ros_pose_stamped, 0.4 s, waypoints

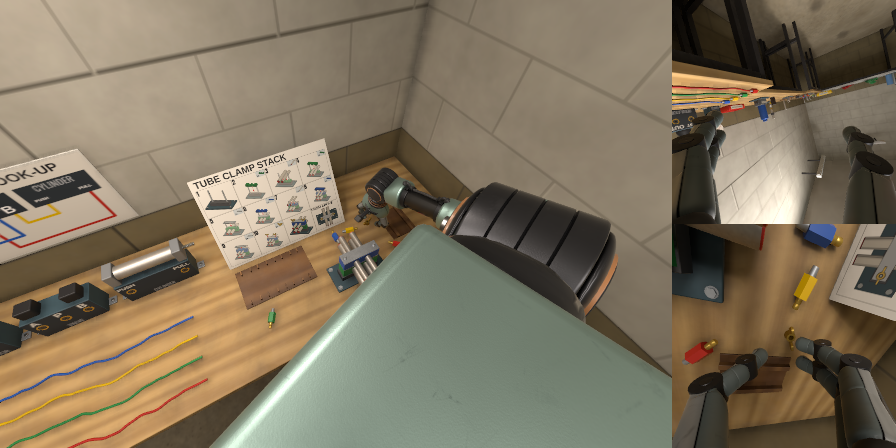R 401 -556 68, 20 -20 -96, 98 -3 21, 30, tips 0 -27 146, 12 21 147, -12 20 147. L 301 501 134, 63 72 -29, -65 69 30, 126, tips 0 75 145, 12 -74 147, -12 -74 147. Base. Head -47 54. Camera 99 -55 824, 40 -43 -81, -73 -68 0
right_pose: {position: {x: 0.4015, y: -0.5561, z: 0.0684}, orientation: {x: 0.719, y: 0.680, z: 0.003, w: 0.142}}
right_gripper: {position: 0.0301}
right_thumb: {thumb_x: 0.0000, thumb_y: -0.0267, thumb_z: 0.1455}
right_index: {index_x: 0.0115, index_y: 0.0206, index_z: 0.1467}
right_middle: {middle_x: -0.0115, middle_y: 0.0205, middle_z: 0.1467}
left_pose: {position: {x: 0.3015, y: 0.5012, z: 0.1338}, orientation: {x: -0.212, y: 0.775, z: 0.328, w: 0.496}}
left_gripper: {position: 0.1261}
left_thumb: {thumb_x: 0.0000, thumb_y: 0.0751, thumb_z: 0.1454}
left_index: {index_x: 0.0115, index_y: -0.0741, index_z: 0.1465}
left_middle: {middle_x: -0.0115, middle_y: -0.0741, middle_z: 0.1465}
base: {forward: 0.0000, left: 0.0000, turn_left: 0.000}
head: {pan: -0.824, tilt: 0.943}

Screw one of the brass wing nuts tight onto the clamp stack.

right_pose: {position: {x: 0.4212, y: -0.5705, z: 0.0320}, orientation: {x: 0.725, y: 0.689, z: 0.000, w: 0.007}}
right_gripper: {position: 0.0205}
right_thumb: {thumb_x: 0.0000, thumb_y: -0.0195, thumb_z: 0.1441}
right_index: {index_x: 0.0115, index_y: 0.0157, index_z: 0.1453}
right_middle: {middle_x: -0.0115, middle_y: 0.0159, middle_z: 0.1451}
left_pose: {position: {x: 0.3026, y: 0.5011, z: 0.1336}, orientation: {x: -0.211, y: 0.775, z: 0.329, w: 0.497}}
base: {forward: 0.0000, left: -0.0001, turn_left: 0.000}
